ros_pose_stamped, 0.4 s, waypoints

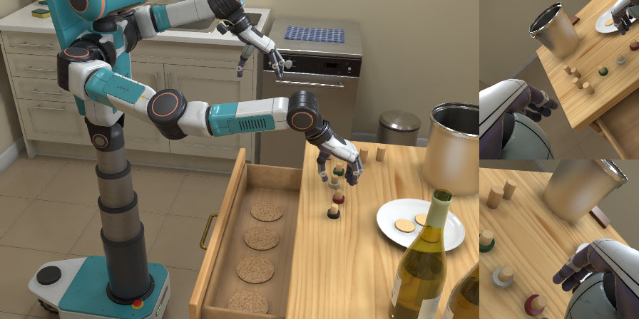R 750 -327 239, 0 0 -100, 97 26 0, 44, tips 15 18 122, 21 77 123, 4 77 123, -12 78 120, -28 79 107. L 517 -60 384, 0 0 -100, -100 0 0, 93, tips 15 10 122, 21 -103 119, 4 -105 123, -13 -106 119, -28 -102 98. Camera 679 -1403 940, -14 84 -53, 99 17 1
right_pose: {position: {x: 0.7504, y: -0.3270, z: 0.2392}, orientation: {x: -0.608, y: -0.794, z: 0.000, w: 0.003}}
right_gripper: {position: 0.0438}
right_thumb: {thumb_x: 0.0151, thumb_y: 0.0182, thumb_z: 0.1221}
right_index: {index_x: 0.0211, index_y: 0.0769, index_z: 0.1230}
right_middle: {middle_x: 0.0041, middle_y: 0.0772, middle_z: 0.1230}
right_ring: {ring_x: -0.0124, ring_y: 0.0777, ring_z: 0.1198}
right_little: {little_x: -0.0280, little_y: 0.0792, little_z: 0.1065}
left_pose: {position: {x: 0.5171, y: -0.0604, z: 0.3844}, orientation: {x: 0.707, y: -0.707, z: -0.001, w: 0.001}}
left_gripper: {position: 0.0931}
left_thumb: {thumb_x: 0.0150, thumb_y: 0.0097, thumb_z: 0.1220}
left_index: {index_x: 0.0212, index_y: -0.1035, index_z: 0.1190}
left_middle: {middle_x: 0.0040, middle_y: -0.1050, middle_z: 0.1229}
left_ring: {ring_x: -0.0125, ring_y: -0.1056, ring_z: 0.1194}
left_little: {little_x: -0.0284, little_y: -0.1016, little_z: 0.0984}

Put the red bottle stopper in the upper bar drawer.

right_pose: {position: {x: 0.7586, y: -0.3242, z: 0.2140}, orientation: {x: -0.608, y: -0.794, z: 0.000, w: 0.002}}
right_gripper: {position: 0.0330}
right_thumb: {thumb_x: 0.0151, thumb_y: 0.0232, thumb_z: 0.1221}
right_index: {index_x: 0.0211, index_y: 0.0719, index_z: 0.1230}
right_middle: {middle_x: 0.0041, middle_y: 0.0722, middle_z: 0.1230}
right_ring: {ring_x: -0.0124, ring_y: 0.0707, ring_z: 0.1198}
right_little: {little_x: -0.0280, little_y: 0.0732, little_z: 0.1075}
left_pose: {position: {x: 0.5171, y: -0.0601, z: 0.3844}, orientation: {x: 0.707, y: -0.707, z: -0.001, w: 0.001}}
